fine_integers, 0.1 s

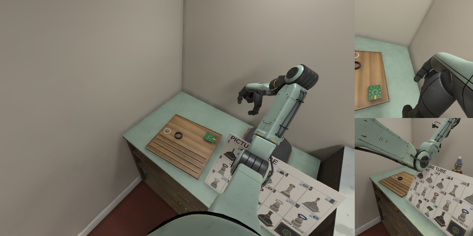R 746 -19 308, -8 10 -99, 75 66 0, 42, tips 20 17 141, 20 102 149, 8 53 89, -13 48 79. Base. Camera 103 34 819, 62 30 -72, 43 -90 0
74641,-1928,30839,-12399,-27622,-816,4165,1992,1665,14083,1963,10216,14893,800,5264,8948,-1343,4827,7937,0,0,0

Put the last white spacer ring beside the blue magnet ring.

73662,2672,28638,-12233,-27258,-1129,3811,1992,1765,13683,1963,9616,14093,755,5251,8915,-1348,4849,7869,-14,-1,-3
